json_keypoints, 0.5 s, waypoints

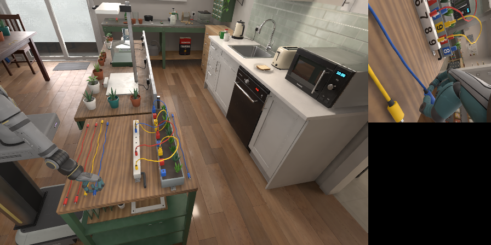R 430 -337 828, 0 -41 -91, 100 -1 1, 1, tips 15 28 90, 16 48 92, 5 37 57. Base. Camera 665 -833 1595, 22 75 -63, 97 -24 6
{"arm": {"points": [429.2, -288.0, 938.0, 418.8, -336.5, 828.2, 440.2, -336.6, 828.3], "thumb": [14.7, 28.4, 89.7], "index": [16.4, 48.1, 91.5], "middle": [5.1, 36.5, 57.0]}, "base": [0.0, 0.0, 0.000]}

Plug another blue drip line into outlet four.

{"arm": {"points": [496.9, -274.5, 1065.5, 502.1, -293.2, 946.7, 521.5, -297.0, 949.8], "thumb": [17.1, 42.5, 82.6], "index": [18.1, 34.1, 83.5], "middle": [5.1, 36.5, 54.3]}, "base": [0.0, 0.1, 0.000]}
